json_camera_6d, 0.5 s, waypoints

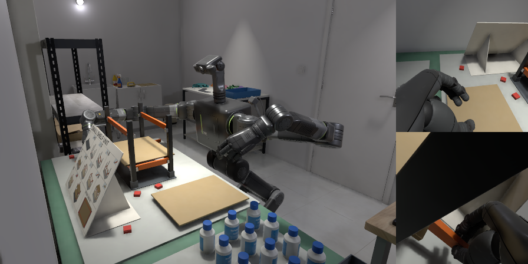R -517 130 1315, -7 100 3, 54 6 -84, 6, tips 15 34 124, 24 55 125, 6 55 125, -9 40 59, -20 37 55. L 97 75 949, -41 58 70, 77 -20 61, 29, tips 15 -25 125, 24 -69 126, 7 -69 125, -10 -40 66, -21 -39 60. Base. Camera 598, 0 -95 -30
{"right": {"position": [-0.517, 0.130, 1.315], "rotation": [0.839, 0.039, 0.543, 0.540, 0.061, -0.839], "gripper": 0.006, "thumb": [0.015, 0.034, 0.124], "index": [0.024, 0.055, 0.125], "middle": [0.006, 0.055, 0.125], "ring": [-0.009, 0.040, 0.059], "little": [-0.020, 0.037, 0.055]}, "left": {"position": [0.097, 0.075, 0.949], "rotation": [-0.491, -0.790, 0.368, 0.770, -0.196, 0.608], "gripper": 0.029, "thumb": [0.015, -0.025, 0.125], "index": [0.024, -0.069, 0.126], "middle": [0.007, -0.069, 0.125], "ring": [-0.010, -0.040, 0.066], "little": [-0.021, -0.039, 0.060]}, "base": [0.000, 0.000, 0.000]}

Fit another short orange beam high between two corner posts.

{"right": {"position": [-0.553, 0.046, 1.301], "rotation": [0.727, 0.433, 0.534, 0.677, -0.319, -0.663], "gripper": 0.000, "thumb": [0.017, 0.054, 0.117], "index": [0.022, 0.045, 0.121], "middle": [0.006, 0.047, 0.121], "ring": [-0.009, 0.040, 0.059], "little": [-0.019, 0.037, 0.055]}, "left": {"position": [0.097, 0.075, 0.950], "rotation": [-0.491, -0.790, 0.368, 0.770, -0.195, 0.608], "gripper": 0.029, "thumb": [0.015, -0.024, 0.125], "index": [0.024, -0.069, 0.126], "middle": [0.007, -0.069, 0.125], "ring": [-0.010, -0.040, 0.066], "little": [-0.021, -0.039, 0.060]}, "base": [0.000, 0.000, 0.000]}
